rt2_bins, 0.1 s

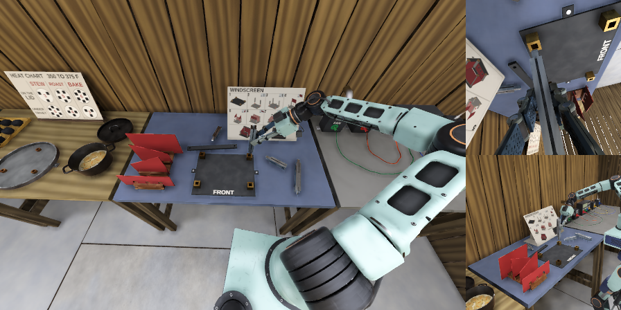R 503 144 158, -11 70 -71, -99 -16 0, 23. Head 11 54. Camera -8 149 726, 58 11 -81, 19 -98 0

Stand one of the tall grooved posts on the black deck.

0 128 129 127 128 128 128 254 128 128
